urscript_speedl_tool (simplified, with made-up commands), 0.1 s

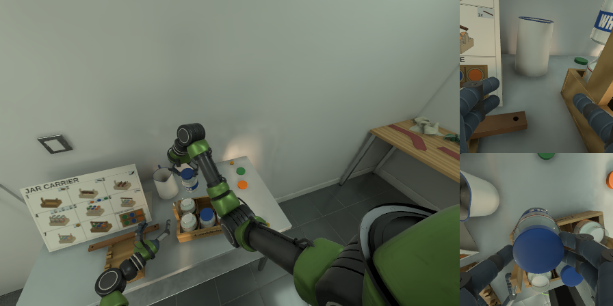R -193 559 507, 5 99 12, 100 -6 5, 48, tips 0 -32 144, 12 33 146, -12 34 147. L -324 722 354, -6 21 98, 100 -3 7, 85, tips 0 52 145, 12 -51 147, -12 -51 147. Base. Head -20 41. Camera 808, 0 66 75, 100 0 0

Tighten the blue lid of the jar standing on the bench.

right: speedl(in_tool([-0.022, -0.194, 0.039, 0.12, -0.01, -0.81]), a=5)
right: rq_move(187)
right: set_thumb([0.000, 0.000, 0.000])
right: set_index([0.000, 0.000, 0.000])
right: set_middle([0.000, 0.000, 0.000])
left: speedl(in_tool([0.003, 0.003, -0.002, 0.00, 0.00, 0.00]), a=5)
left: rq_move(82)
left: set_thumb([0.000, 0.000, 0.000])
left: set_index([0.000, 0.000, 0.000])
left: set_middle([0.000, 0.000, 0.000])
set_base([0.000, 0.000, 0.00])
set_head([0.00, 0.00])
